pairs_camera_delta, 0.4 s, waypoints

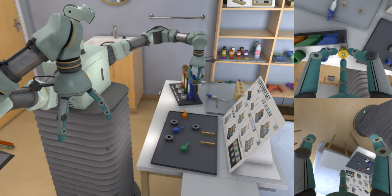R -189 60 667, 2 88 47, 30 -45 84, 142, tips 0 -82 147, 71 41 147, -71 41 147. L 292 -109 1414, 2 88 47, 53 39 -76, 30, tips 0 23 146, 20 -13 147, -20 -10 146. Base. Camera 1537, -2 -88 -47

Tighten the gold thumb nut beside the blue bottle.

R: position x=+0 y=+0 z=+0 thumb thumb_x=+0 thumb_y=+0 thumb_z=+0 | L: position x=+0 y=+6 z=+3 rotation rx=-0.5 ry=-17.0 rz=-8.9 grip=-19 thumb thumb_x=+0 thumb_y=-5 thumb_z=-1 index index_x=-6 index_y=+6 index_z=-2 middle middle_x=+7 middle_y=+2 middle_z=-1 | base forward=+0 left=+0 turn_left=+0.0
